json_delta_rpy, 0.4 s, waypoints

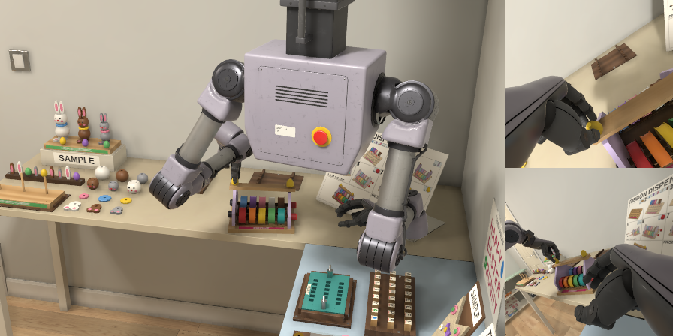R 280 -3 946, -31 86 -40, 89 41 20, 36, tips 15 21 124, 23 73 126, 5 72 125, -11 40 66, -27 38 59. L 374 397 962, 0 0 -100, -92 -39 0, 12, tips 15 -33 124, 22 -60 125, 5 -60 126, -12 -43 56, -28 -40 51. Base. Camera -1366 -480 1849, 83 39 -40, 42 -91 0

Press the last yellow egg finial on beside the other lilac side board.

{"right": {"position": {"x": 0.1, "y": 0.4, "z": -0.2}, "thumb": {"thumb_x": 0.0, "thumb_y": 0.1, "thumb_z": 0.0}, "index": {"index_x": 0.2, "index_y": 0.3, "index_z": -0.1}, "middle": {"middle_x": 0.0, "middle_y": -0.1, "middle_z": 0.0}, "ring": {"ring_x": 0.0, "ring_y": 0.0, "ring_z": 0.1}, "little": {"little_x": -0.1, "little_y": 0.3, "little_z": -0.3}}, "left": {"position": {"x": 0.3, "y": 0.7, "z": 1.5}, "rotation": {"roll": 0.0, "pitch": 0.0, "yaw": -0.1}, "grip": 0.00, "thumb": {"thumb_x": 3.8, "thumb_y": -31.8, "thumb_z": -14.6}, "index": {"index_x": -1.0, "index_y": 16.4, "index_z": -6.8}, "middle": {"middle_x": 0.0, "middle_y": 16.7, "middle_z": -8.3}, "ring": {"ring_x": 0.2, "ring_y": 0.8, "ring_z": 0.6}, "little": {"little_x": 0.2, "little_y": -0.1, "little_z": 0.0}}, "base": {"forward": 0.0, "left": 0.1, "turn_left": 0.0}}
